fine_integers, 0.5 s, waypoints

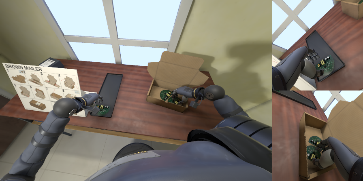R 348 -366 867, 2 0 -100, 94 35 2, 32, tips 15 24 124, 21 70 125, 4 70 125, -13 71 122, -27 72 109. L 433 127 890, 1 -1 -100, -89 45 -2, 43, tips 15 -18 125, 21 -76 126, 4 -76 125, -12 -76 121, -28 -78 110. Base. Head -16 54. Camera 120 -21 1406, 56 -16 -81, -28 -96 0
34762,-36584,86716,17858,25723,185,3163,1526,2374,12427,2120,7029,12508,401,7046,12530,-1280,7053,12152,-2706,7238,10928,43282,12675,88961,-16412,26691,-200,4273,1534,-1821,12462,2068,-7610,12569,382,-7578,12538,-1239,-7636,12146,-2752,-7816,10969,0,0,0,-2809,9436

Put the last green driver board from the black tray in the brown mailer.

35886,-35700,93330,17863,25733,168,3226,1513,2374,12422,2117,7036,12506,405,7012,12525,-1277,7060,12149,-2713,7254,10929,45403,12001,89178,-16365,26691,-245,4356,1546,-1749,12462,2064,-7647,12566,386,-7605,12533,-1235,-7672,12141,-2757,-7854,10966,0,-4,3,-2800,9434
